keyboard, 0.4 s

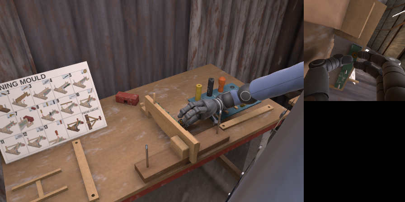R 97 682 797, -86 0 -51, 18 -94 -29, 5, tips 0 -15 159, 15 16 161, -15 8 159. Base. Camera 1593, -2 59 81, 100 3 0

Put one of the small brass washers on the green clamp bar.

> a3 s1 x5
